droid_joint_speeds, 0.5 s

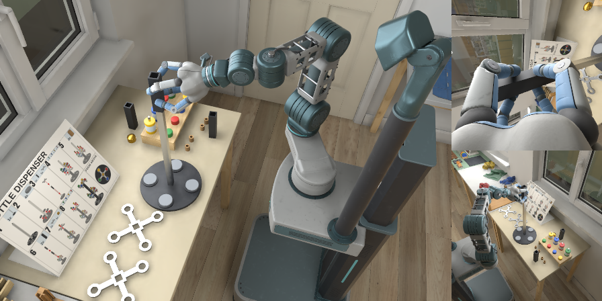R joints 64 -120 -11 108 44 22 -128, 547 65 482, 88 14 -45, -42 66 -62, 40, tips 0 -29 156, 30 0 156, 0 29 156, -30 0 156. Torso joints 582. Base. Camera 136 819 1281, 16 -60 -78, -96 -29 2

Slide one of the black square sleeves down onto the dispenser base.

[0.07, 0.00, 0.16, 0.58, -0.18, -0.57, 0.49, 0.84, 0.000, 0.000, 0.000, 0.000, 0.000, 0.000, 0.000, 0.000, 0.000, 0.000, 0.000, 0.000, 0.000, 0.000, 0.000, 0.000]
